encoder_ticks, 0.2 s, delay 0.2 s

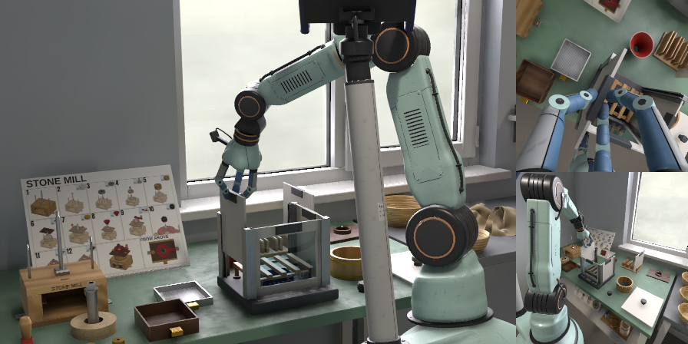R joints -31 2 106 -22 45 140, 449 202 267, 40 1 -92, -12 -99 -6, 12, tips 0 -15 147, 11 7 146, -11 8 146. Torso joints 231. Base. Camera -1037 1006 665, 85 -49 -20, -51 -86 -2
1699,2071,3248,1793,2561,3642,12,0,-15,147,11,7,146,-11,8,146,231,0,0,2048

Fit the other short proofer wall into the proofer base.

1708,2112,3311,1748,2462,3696,0,0,-4,142,9,0,143,-6,1,143,231,0,0,2048
